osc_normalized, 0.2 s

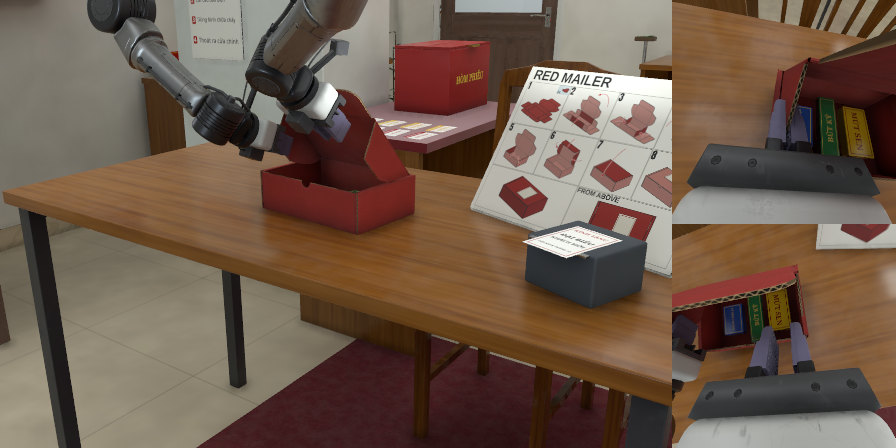R 174 -178 989, 73 18 -66, 24 -97 0, 18. L 188 35 922, 87 23 -43, 26 -96 1, 2. Base. Camera -450 -1162 1208, 51 80 -32, 84 -54 -1

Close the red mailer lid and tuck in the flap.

[-0.146, 0.125, 0.176, -0.052, 0.189, 0.005, 0.99, 0.000, 0.000, 0.000, 0.000, 0.000, 0.000, 0.99, 0.000, 0.000, 0.000]
